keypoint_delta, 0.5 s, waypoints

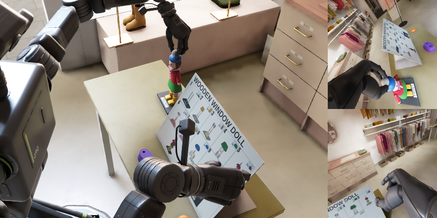R 154 606 433, 30 65 70, 92 0 -39, 24, tips 15 20 124, 15 74 125, 6 43 74, -10 40 66, -21 39 60. L 54 711 1055, 1 100 1, -70 0 71, 15, tips 15 -29 124, 25 -60 125, 7 -58 124, -10 -43 56, -22 -42 51. Base. Camera 982, 1 70 72, 100 -1 0

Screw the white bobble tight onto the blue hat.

R501500500496501502504501498t500500500i500500500m500500500l500500500 L500504499530499494469500505t504470488i496518493m499513494r500500500l500500500 B500500500
